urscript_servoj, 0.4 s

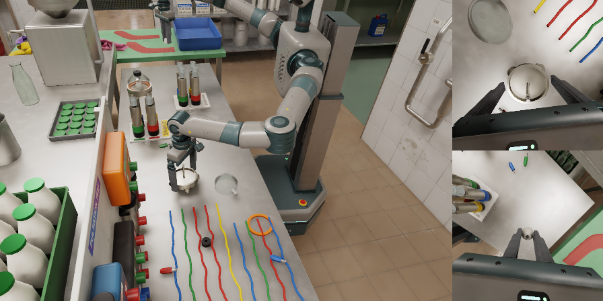R joints 111 45 -101 72 -78 98 -12, 693 -402 259, 0 0 -100, 62 -78 0, 31. L joints 83 66 -90 93 87 -84 -4, 591 491 35, 0 0 -100, 52 86 0, 126. Torso joints 600. Base. Camera 531 1359 888, -9 -77 -64, -100 9 4
servoj([1.9307, 0.7898, -1.7569, 1.2549, -1.3548, 1.7137, -0.2123]) # right
rq_move(193) # right
servoj([1.4511, 1.1454, -1.5630, 1.6232, 1.5149, -1.4708, -0.0632]) # left
rq_move(4) # left
set_torso([0.600])
set_base([0.000, 0.000, 0.0000])

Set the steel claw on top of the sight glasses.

rq_move(203) # right
servoj([1.4613, 1.1471, -1.5568, 1.6257, 1.5207, -1.4866, -0.0634]) # left
rq_move(64) # left
set_base([0.000, 0.000, 0.0002])
